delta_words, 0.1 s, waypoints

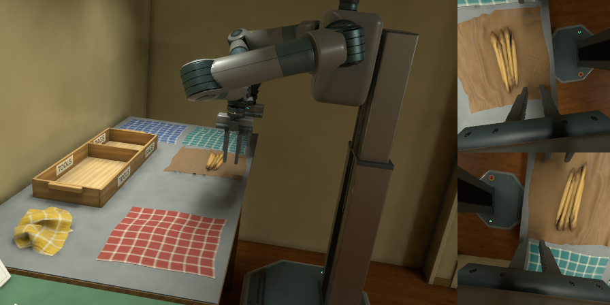R 116 545 1665, 0 100 0, -99 0 14, 29. L 63 548 1462, -1 100 0, 99 1 -14, 31. Base. Camera 604, 3 34 94, 99 -10 0

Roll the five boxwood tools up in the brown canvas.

R right 4 down 20 near 12 tipaway 0 L right 27 down 17 near 35 tipaway 0 B500500500
